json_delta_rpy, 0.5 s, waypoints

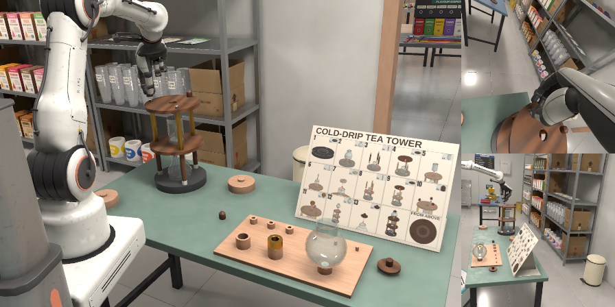R 722 86 362, 1 -1 -100, 85 52 0, 10, tips 21 50 176, 33 83 178, 9 79 177, -15 61 80, -31 59 72. Camera -640 -561 731, 89 24 -39, 23 -97 -5

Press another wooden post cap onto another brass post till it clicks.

{"arm": {"position": {"x": -0.4, "y": -1.5, "z": -0.1}, "grip": 0.00, "thumb": {"thumb_x": 1.2, "thumb_y": 16.9, "thumb_z": -5.2}, "index": {"index_x": -2.1, "index_y": -10.1, "index_z": -3.6}, "middle": {"middle_x": -0.2, "middle_y": -6.1, "middle_z": -2.7}, "ring": {"ring_x": -0.3, "ring_y": 0.4, "ring_z": -0.2}, "little": {"little_x": 0.8, "little_y": -0.3, "little_z": -0.4}}}
